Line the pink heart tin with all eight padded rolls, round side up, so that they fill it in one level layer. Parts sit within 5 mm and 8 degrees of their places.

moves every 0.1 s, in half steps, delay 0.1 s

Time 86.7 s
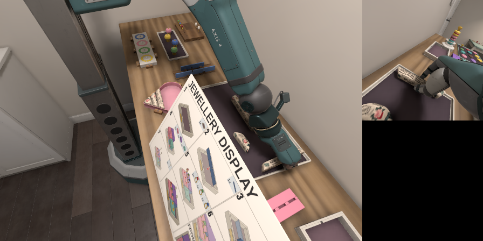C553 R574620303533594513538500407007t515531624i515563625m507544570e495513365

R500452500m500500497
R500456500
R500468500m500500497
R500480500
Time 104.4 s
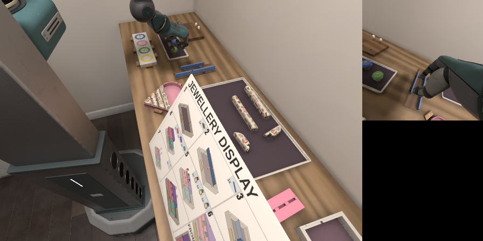C553 R499600416498596529598497518016t515525625i516569626m506544574e461464386

R581518406480504492500
R583516402478504493500
R583516402479502495500
R583518402479502495500
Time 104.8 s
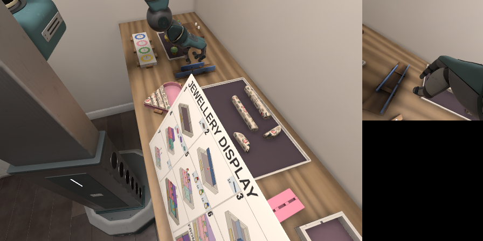C553 R516603396503599515599494516016t515525625i516569626m506544574e469468374

R583518402478500496500
R582518400479498497500
R583516402479498497500
R583518402480496499500
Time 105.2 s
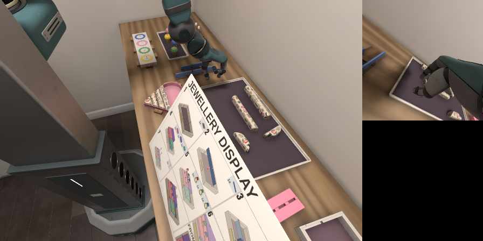C553 R533607376505600500598495518016t515525625i516569626m506544574e474473363

R583518402480496499500
R582518403480494499500
R574516410481494501500
R564512423484494501500
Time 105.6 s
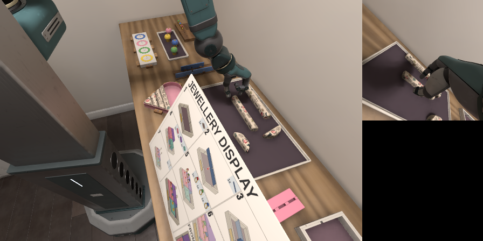C553 R548611359505599488598498522016t515525625i516569626m506544574e478479355

R547510441487496499500
R533506460492496498500
R517504479
hold
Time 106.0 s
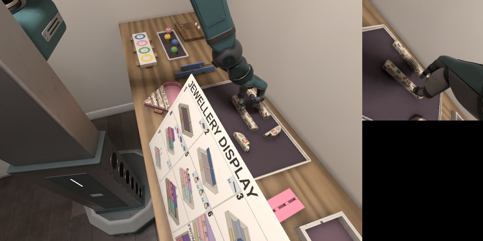C553 R558613348505598480597500525016t515525625i516569626m506544574e480487348

R501500497
hold
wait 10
R497510507500498500500
R494522516500496500500
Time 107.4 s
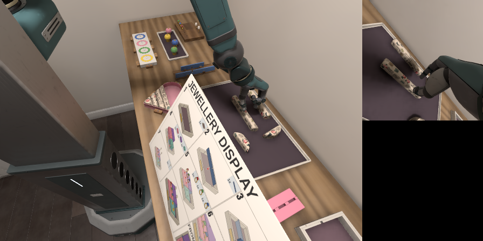C553 R558613347505598480597500525016t515525625i516569626m506544574e480487348

R491532523500496500500
R492536524500496500500
R494536516500496500500
R498530508
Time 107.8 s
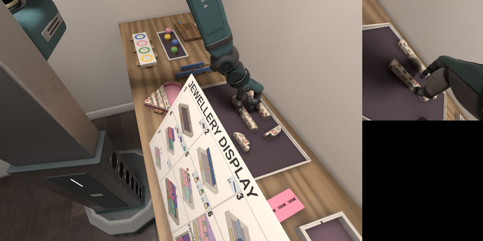C553 R556620352506598480596500528016t515525625i516569626m506544574e481493350

R499522503
R500514500
R500506500
hold
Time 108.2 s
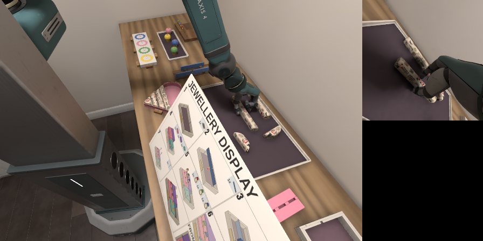C553 R556624352506598480596500528016t515525625i516569626m506544574e482496350

hold
hold
Rt500506500i500493500
hold
Rt500506500i500493500
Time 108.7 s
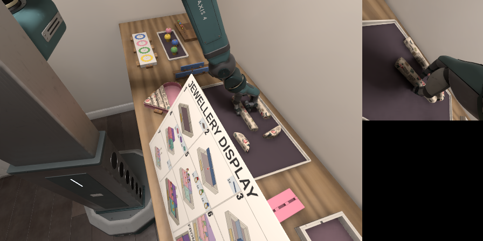C553 R556624352506598480596500528013t515527625i516566626m506544574e482496350

Rt500505500i500493500
Rt500504499i500495499
Rt500508498i501491497m500500498
R500496500t501509497i502491496m500500497
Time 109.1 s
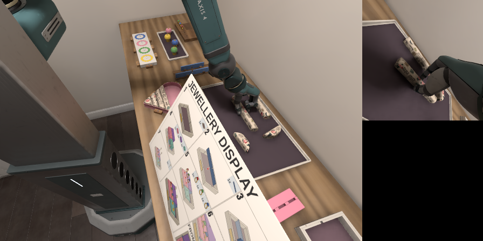C553 R556624352506598480596500528008t515530625i515562627m506544574e482496350

R500486500t501512497i502489497
R500472500t501511497m500500497
R500458500m500500497
R499452498
